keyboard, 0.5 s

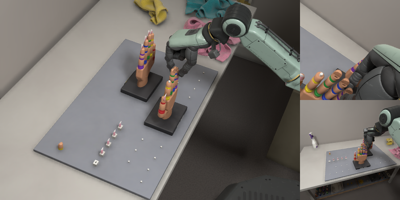R 183 964 1157, -4 100 3, -88 -5 47, 1, tips 20 42 149, 22 69 150, 8 54 76, -13 52 67. Base. Camera 1154, 7 69 72, 99 -10 0

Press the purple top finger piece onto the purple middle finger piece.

> f4 e1 x1 thumb -1 1 -1
